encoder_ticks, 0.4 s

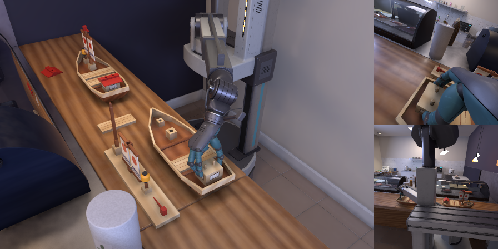R joints -54 95 278 -22 -62 68, 601 691 92, -1 33 -94, 100 -4 -3, 61, tips 15 8 123, 24 84 123, 6 84 123, -8 29 64, -17 31 57. Torso joints 554. Base. Camera 1079 1234 787, -47 -65 -60, -81 59 0
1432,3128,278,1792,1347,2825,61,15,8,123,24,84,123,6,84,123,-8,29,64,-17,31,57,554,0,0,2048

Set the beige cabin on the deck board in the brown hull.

1432,3129,279,1793,1346,2823,69,15,5,123,24,88,123,6,87,123,-8,29,64,-17,31,58,554,0,0,2048
